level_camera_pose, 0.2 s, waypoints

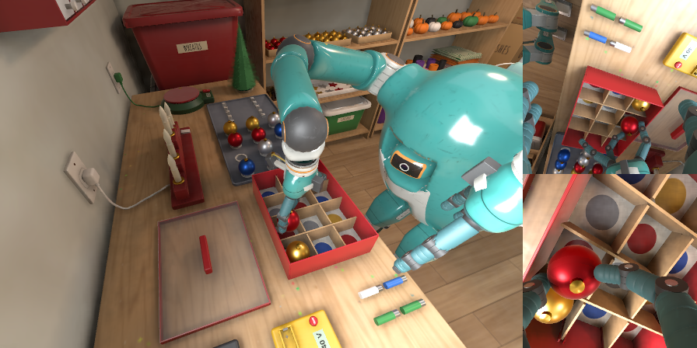R 69 449 357, 3 99 13, 60 -12 79, 96, tips 0 -65 146, 12 -5 137, -12 103 128. L 237 313 194, -16 97 21, -80 -1 -60, 126, tips 0 75 145, 12 -74 147, -12 -74 147. Base. Camera 534, -2 69 72, 100 4 0
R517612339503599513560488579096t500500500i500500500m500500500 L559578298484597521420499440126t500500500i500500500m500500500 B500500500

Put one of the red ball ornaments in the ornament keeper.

R517617339503599513560488579081t500505501i500496497
